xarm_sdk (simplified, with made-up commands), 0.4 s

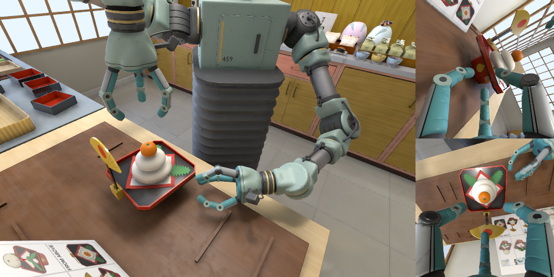R 424 -282 284, 2 -1 -100, 99 14 1, 76, tips 0 -46 147, 40 23 146, -39 23 147. L 480 -147 79, -8 -99 -13, -2 -13 99, 45, tips 0 30 146, 26 -16 147, -26 -15 147. Base. Camera 816 -183 515, -77 10 -63, 8 100 5
right.set_servo_cartesian([423.8, -282.1, 284.0, 179.2, 0.4, 97.8])
right.set_gripper_position(454)
right.move_thumb(0.0, -45.5, 146.7)
right.move_index(40.2, 23.1, 146.1)
right.move_middle(-39.5, 23.5, 146.9)
left.set_servo_cartesian([480.1, -147.0, 78.8, 97.4, -0.4, -4.5])
left.set_gripper_position(268)
left.move_thumb(0.0, 30.4, 146.4)
left.move_index(26.0, -15.7, 147.1)
left.move_middle(-26.4, -15.2, 146.5)
base.move(0.0, 0.0, 0.0)

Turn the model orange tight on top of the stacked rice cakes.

right.set_servo_cartesian([423.7, -282.2, 284.8, 179.2, 0.4, 97.8])
right.set_gripper_position(453)
right.move_thumb(0.0, -45.8, 146.2)
right.move_index(40.3, 23.2, 146.1)
right.move_middle(-39.1, 24.1, 146.7)
left.set_servo_cartesian([481.6, -119.1, 102.6, 97.3, -0.4, -4.6])
left.move_thumb(0.0, 31.0, 146.2)
left.move_index(25.6, -15.3, 146.8)
left.move_middle(-27.2, -15.1, 146.6)
